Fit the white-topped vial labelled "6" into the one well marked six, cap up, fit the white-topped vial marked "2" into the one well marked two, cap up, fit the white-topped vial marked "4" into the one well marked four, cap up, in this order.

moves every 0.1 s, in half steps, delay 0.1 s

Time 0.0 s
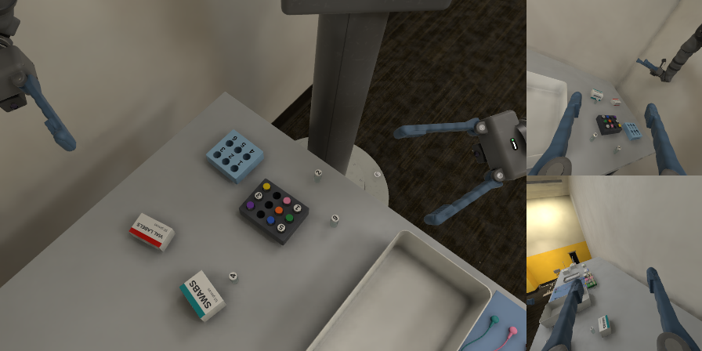C563 R423606310540507408408507461124e453540357 L555640320404507472471460587124e683637391

hold
L497504500500502497500
L489512502497502493500
L478526504495506487500
L465540507492512480460
L458550507491516471460
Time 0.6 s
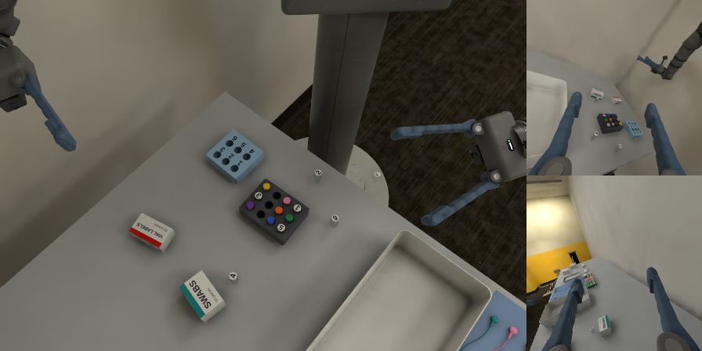C563 R423606310539507408408507461124e453540357 L553643321404511473471463588118e682635387

L455554508488518465460
L455554508486520461460
L458554507485520460466
L461554507486520458500
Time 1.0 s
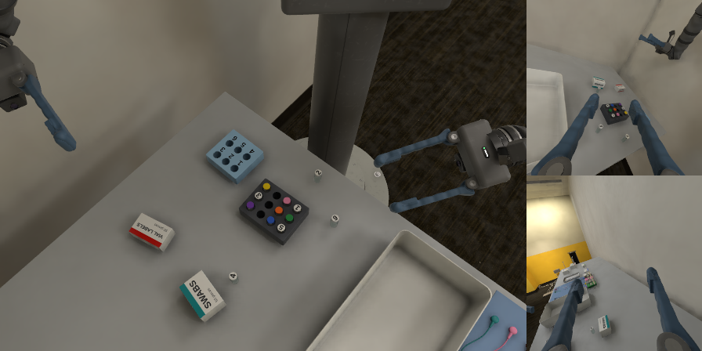C563 R423606310539507408408507461124e453540357 L545651322405527482475474593036e678631375

L462554505486520458500e461462421
L461546507488518465500e462426409
L469540505489516470500e463380403
L475532504493514475500e458344399
